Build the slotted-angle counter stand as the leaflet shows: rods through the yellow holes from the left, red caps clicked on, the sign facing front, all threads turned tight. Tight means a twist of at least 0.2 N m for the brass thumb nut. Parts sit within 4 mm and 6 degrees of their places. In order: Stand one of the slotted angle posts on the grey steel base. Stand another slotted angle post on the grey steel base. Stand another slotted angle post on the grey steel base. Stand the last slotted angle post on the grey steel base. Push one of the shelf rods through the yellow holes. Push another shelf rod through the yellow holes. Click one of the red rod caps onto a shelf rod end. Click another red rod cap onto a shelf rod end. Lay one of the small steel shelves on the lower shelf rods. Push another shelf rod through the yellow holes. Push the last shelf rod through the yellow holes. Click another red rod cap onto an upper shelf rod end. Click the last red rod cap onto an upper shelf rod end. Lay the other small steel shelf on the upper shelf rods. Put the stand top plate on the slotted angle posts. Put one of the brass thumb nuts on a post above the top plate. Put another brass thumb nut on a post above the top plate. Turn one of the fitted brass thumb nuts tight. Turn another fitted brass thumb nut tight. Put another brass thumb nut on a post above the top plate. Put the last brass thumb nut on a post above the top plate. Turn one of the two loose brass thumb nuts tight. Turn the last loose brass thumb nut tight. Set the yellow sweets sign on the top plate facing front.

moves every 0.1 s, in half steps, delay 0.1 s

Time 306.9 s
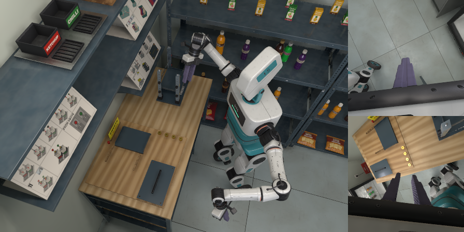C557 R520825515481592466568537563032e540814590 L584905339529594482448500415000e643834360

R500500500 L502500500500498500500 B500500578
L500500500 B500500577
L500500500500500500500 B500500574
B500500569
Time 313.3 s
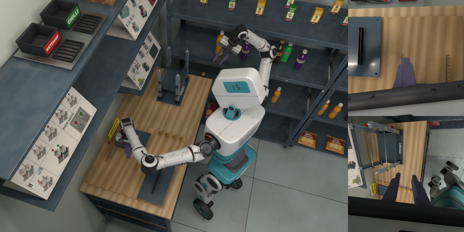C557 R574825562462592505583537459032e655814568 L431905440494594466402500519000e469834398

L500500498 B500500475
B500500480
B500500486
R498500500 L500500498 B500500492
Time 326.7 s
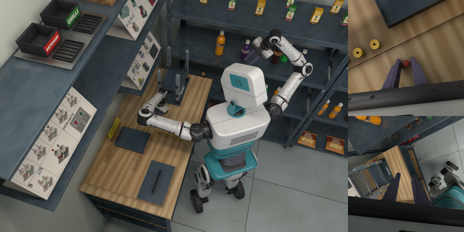C557 R619825562467592520560537429032e695814536 L469935517481594473419500558033e460843470

hold
hold
L507474507
L513448513502500498500
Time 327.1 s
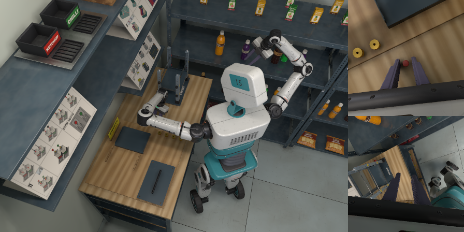C557 R619825562467592520560537429032e695814536 L470932518481594473419500558033e460842470

L521436508508500495500
L528434497511500493500
L533432492515500488500
L539430488518500484500
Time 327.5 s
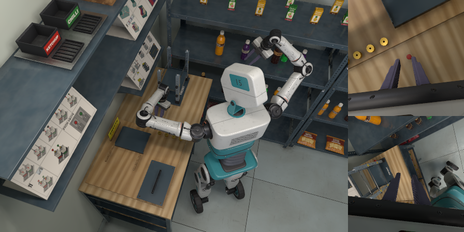C557 R619825562467592520560537429032e695814536 L476917518486597481419500558033e458838462

L541430486522500484500
L541432484522500484500
L533446486517500486500
L523462492509500491500
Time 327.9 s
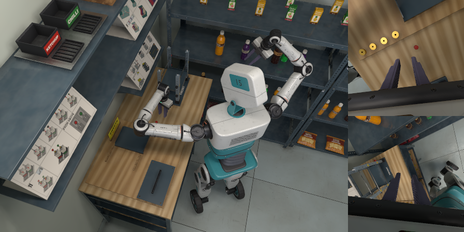C557 R619825561467592520560537429032e695814536 L484903515497600498419499559033e457838447

L512482497504500496500
hold
L500500500
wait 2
B500500506
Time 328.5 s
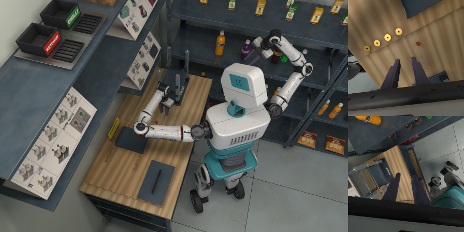C557 R619825562467592520560537429032e695814536 L486900514499600500419500559033e457838446

B500500518
B500500530
L498500498 B500500541
R498500500 B500500551
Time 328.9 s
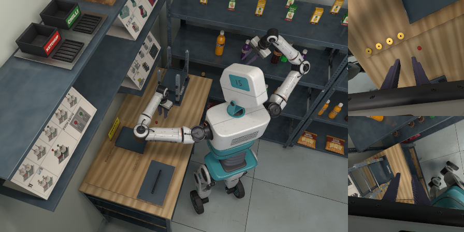C557 R611825563466592518565537433032e687814544 L482900507499600499415500553033e458838434

R498500500 L500500498 B500500560
L500500498502498500500 B500500567
B500500571
R498500498 B500500574
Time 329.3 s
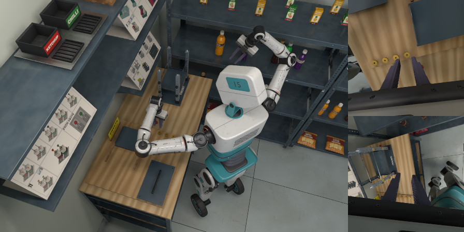C557 R589825564463592511576537447032e666814561 L473900484500600500406499535033e464839406

B500500575
R500500500 B500500573
B500500569
B500500564
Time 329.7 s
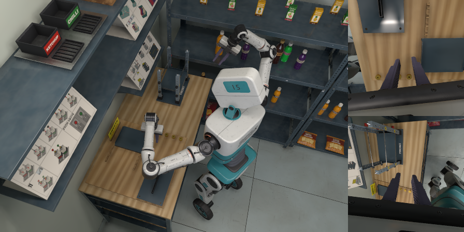C557 R564825560462592502587537466032e640814574 L469900455499600500401499513033e478839377

B500500557
B500500547
B500500537
R502500502 L500500502 B500500526
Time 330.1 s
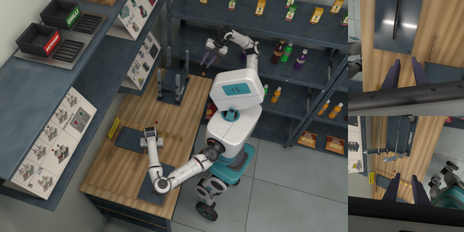C557 R547825553462592496591537481032e621814580 L471900434499600500400499496033e491839360

B500500513
R502500502 L498500502
L500500502
hold
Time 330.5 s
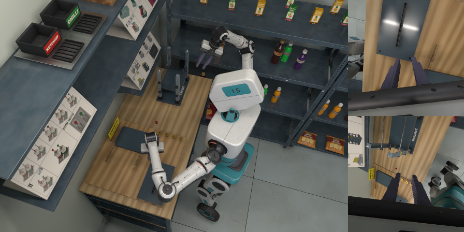C557 R543825552462592495592537484032e618814580 L471900430499600500400499493033e493838359

hold
L500500500500502498500
hold
L500500500500500500500
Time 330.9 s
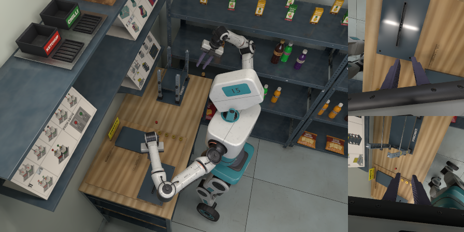C557 R543825552462592495592537484032e618814580 L471900431500600500400500493033e493838359

hold
hold
hold
R466516487503488510503
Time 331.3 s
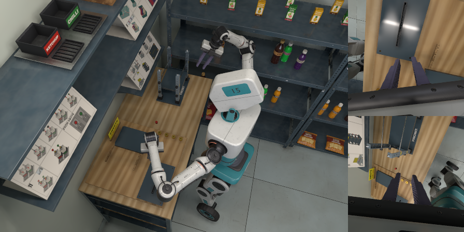C557 R543825552462592495592537484032e618814580 L471900431500600500400500493033e493838359

R433530475506476519500
R420524468503472524500
R422512462499472524500
R432510461501472524500
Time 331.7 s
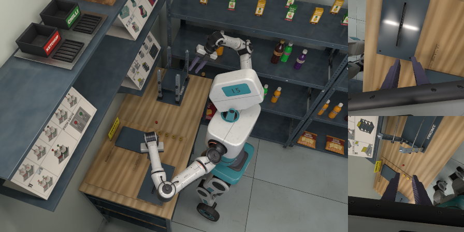C557 R528830545449585488586551502035e614818582 L471900431500600500400500493033e493838359

R440512462503474526500
R448516463505474526500
R454518465507474525500
R458520466507474527500
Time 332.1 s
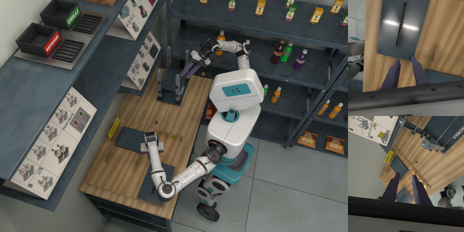C557 R516834537438576480573566521035e611823584 L471900431500600500400500493033e493838359

R460520466505474528500
R464518466503476528500
R466516465499478528500e511534509
R468514465497478530500e515536508
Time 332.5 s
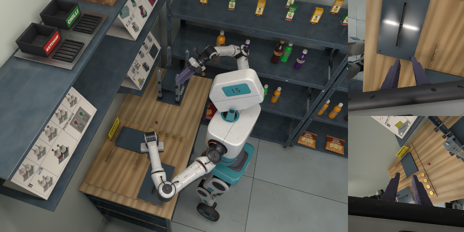C557 R507838529428562469552578535035e612831586 L471900431500600500400500493033e493838359

R471516469495478531500e515542508
R473518473495480531500e513544507
R473520475493482531500e515546506
R474526479493486533500
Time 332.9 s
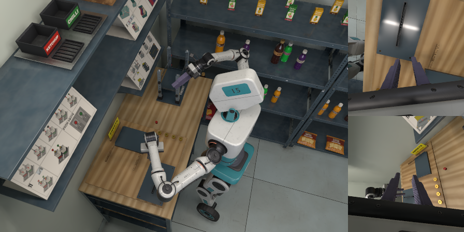C557 R501842523421542455526589538035e615840587 L471900430500600500400500493033e493838359

R476532480494488535500
R478540484496488535500
R480546486500490534500
R484554484504488534500
